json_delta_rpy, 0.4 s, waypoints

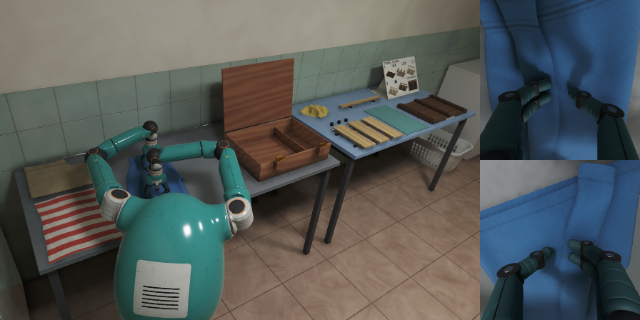R 361 145 27, 1 0 -100, -34 94 0, 23, tips 0 -20 145, 12 19 147, -12 20 147. L 601 225 25, -1 1 -100, 35 -94 -1, 25, tips 0 21 145, 12 -20 147, -12 -21 147. Base. Camera -950 -203 1153, 83 -1 -55, 4 -100 8

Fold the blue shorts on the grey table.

{"right": {"position": {"x": 0.0, "y": 0.0, "z": -2.0}, "grip": 0.19, "thumb": {"thumb_x": 0.0, "thumb_y": -0.3, "thumb_z": 0.1}, "index": {"index_x": 0.0, "index_y": 0.5, "index_z": -0.6}, "middle": {"middle_x": 0.0, "middle_y": -0.5, "middle_z": -0.5}}, "left": {"position": {"x": 0.0, "y": 0.0, "z": -1.9}, "thumb": {"thumb_x": 0.0, "thumb_y": 0.3, "thumb_z": 0.1}, "index": {"index_x": 0.0, "index_y": 0.2, "index_z": -0.6}, "middle": {"middle_x": 0.0, "middle_y": 0.1, "middle_z": 0.1}}}
